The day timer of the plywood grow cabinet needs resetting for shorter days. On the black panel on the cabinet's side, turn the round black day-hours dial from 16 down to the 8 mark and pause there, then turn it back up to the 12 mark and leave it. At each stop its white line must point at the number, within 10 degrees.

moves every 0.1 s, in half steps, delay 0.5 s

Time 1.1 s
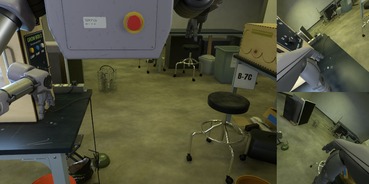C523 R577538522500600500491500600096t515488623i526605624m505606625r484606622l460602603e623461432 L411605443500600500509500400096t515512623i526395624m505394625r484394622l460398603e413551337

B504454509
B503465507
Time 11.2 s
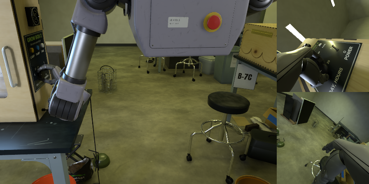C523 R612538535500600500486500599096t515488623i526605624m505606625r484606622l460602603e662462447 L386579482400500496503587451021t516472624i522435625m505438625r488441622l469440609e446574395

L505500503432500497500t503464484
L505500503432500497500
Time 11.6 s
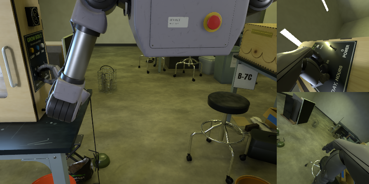C523 R611538535500600500486500599096t515488623i526605624m505606625r484606622l460602603e662462447 L386578482400500495503574433021t518472624i522435625m505438625r488441622l469440609e444573389

L505500503460500498500
L505500503479500498500
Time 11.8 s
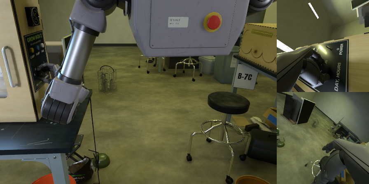C523 R612538535500600500486500599096t515488623i526605624m505606625r484606622l460602603e662462447 L386578482400500495504562422021t517472624i522435625m505438625r488441622l469440609e444572387

hold
hold
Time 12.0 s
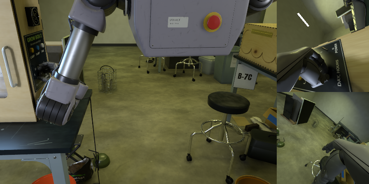C523 R611538535500600500486500599096t515488623i526605624m505606625r484606622l460602603e662462447 L386578482400500495505537407021t517472624i522435625m505438625r488441622l469440609e442570382

L503500503498500501500t502472490i499517495m500507497
Lt500490498i500506499m500502499
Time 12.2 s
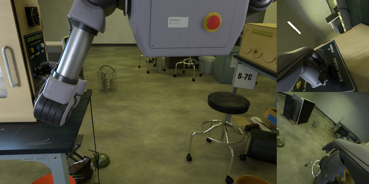C523 R611538535500600500486500599096t515488623i526605624m505606625r484606622l460602603e662462447 L386578482400500495505524403021t516472624i522435625m505438625r488441622l469440609e442570381

Lt500501500i500499500m500499500
Lr500499500l500499500
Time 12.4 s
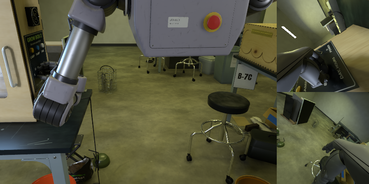C523 R611538535500600500486500599096t515488623i526605624m505606625r484606622l460602603e662462447 L386578482400500495505515401021t516472624i522435625m505438625r488441622l469440609e442570381

L501500502i500499500m500499500r500498500l500498500
Lt500499500m500499500
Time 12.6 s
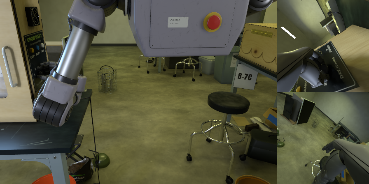C523 R611538535500600500486500599096t515488623i526605624m505606625r484606622l460602603e662462447 L386578482400500495505515401021t516472624i522435625m505438625r488441622l469440609e442570381

Lt500501500i500497500m500496500r500496500l499496500
Lt500504500i501493500m500491500r499492500l498492500
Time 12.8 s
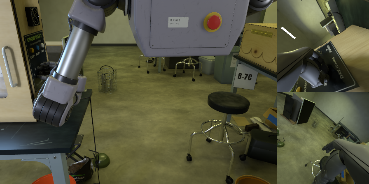C523 R612538535500600500486500599096t515488623i526605624m505606625r484606622l460602603e662462447 L386578482400500495505514401024t516474624i522434626m505438625r488441622l469440609e442570381

Lt500508500i501490500m500489500r499487500l497487500
L504500501t499510500i501489500m500488500l497485500
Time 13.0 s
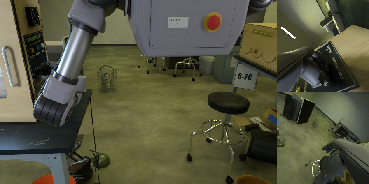C523 R612538535500600500486500599096t515488623i526605624m505606625r484606622l460602603e662462447 L386578482400500495505514401026t516476624i522433625m505437625r488440622l469439609e442570381

L517500501t499510500i501490500m500489500r499488500l497487500
L536500501t499510500i501490500m500489500r499487500l498491500
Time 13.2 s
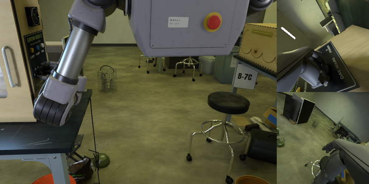C523 R612538535500600500486500599096t515488623i526605624m505606625r484606622l460602603e662462447 L386578482400500495505514401027t516476624i522432626m505436625r488439622l469438609e442570381

L560500504t500510500i501489500m500489500r499486500l498492500
L577500505t500510500i501490500m500489500r499487500l498493499
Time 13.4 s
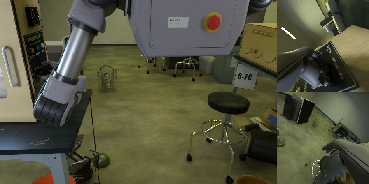C523 R612538535500600500486500599096t515488623i526605624m505606625r484606622l460602603e662462447 L386578482400500495505514401037t516480624i523426626m505429625r487432622l467431609e442570381

L585500504t500506500i501494500m500493500
L583500505i500499500l499497499
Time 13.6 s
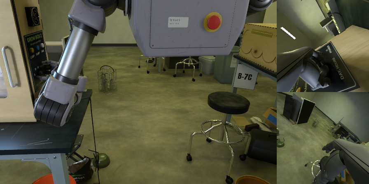C523 R612538535500600500486500599096t515488623i526605624m505606625r484606622l460602603e662462447 L388578482400500495505514401051t515486624i524419626m505422625r487425622l465421610e443570381

L568500503l500499500
L549500503
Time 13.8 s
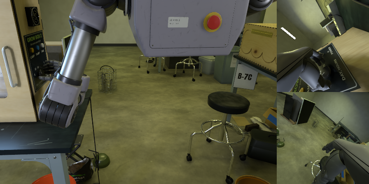C523 R612538535500600500486500599096t515488623i526605624m505606625r484606622l460602603e662461448 L393578482400500495505514401063t515492625i524413626m505415625r486416622l464416610e449572381

L527500500
Ll500498500
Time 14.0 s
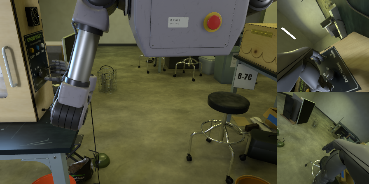C523 R612538535500600500486500599096t515488623i526605624m505606625r484606622l460602603e662461448 L400578483400500495505514401073t515497625i525408626m505410625r485410622l463412609e453574381

hold
hold
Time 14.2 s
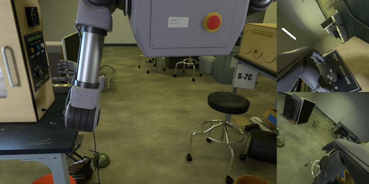C523 R612538535500600500486500599096t515488623i526605624m505606625r484606622l460602603e661461448 L410578483400500495505514401075t515498624i525408626m505408625r485408622l463410609e466577382

hold
hold
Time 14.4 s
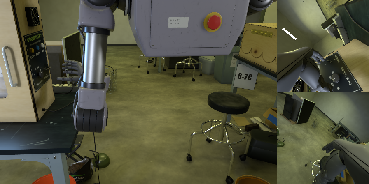C523 R612538535500600500486500599096t515488623i526605624m505606625r484606622l460602603e662461448 L413578483400500495505514401075t515498624i525408626m505408625r485408622l463411609e468577382

hold
hold
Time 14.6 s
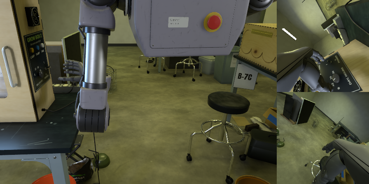C523 R612538535500600500486500599096t515488623i526605624m505606625r484606622l460602603e662461448 L413578483400500495505514401075t515498624i525408626m505408625r485408622l463409608e470577382

hold
hold
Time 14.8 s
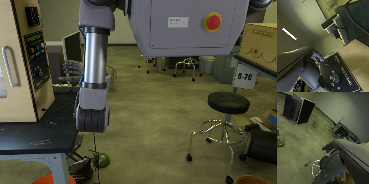C523 R612538535500600500486500599096t515488623i526605624m505606625r484606622l460602603e662462447 L413578483400500495505514401075t515498624i525408626m505408625r485408622l463411609e470577382

hold
hold
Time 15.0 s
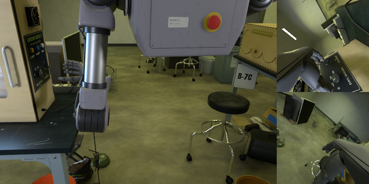C523 R612538535500600500486500599096t515488623i526605624m505606625r484606622l460602603e662462447 L413578483400500495505514401075t515498624i525408626m505408625r485408622l463411609e470577382

hold
hold
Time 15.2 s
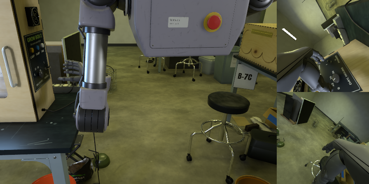C523 R612538535500600500486500599096t515488623i526605624m505606625r484606622l460602603e662462447 L413578483400500495505514401075t515498624i525408626m505408625r485408622l463411609e470577382

hold
hold
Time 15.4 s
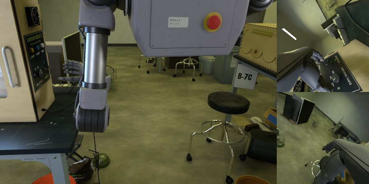C523 R612538535500600500486500599096t515488623i526605624m505606625r484606622l460602603e662462447 L413578483400500495505514401075t515498624i525408626m505408625r485408622l463411609e470577382

done
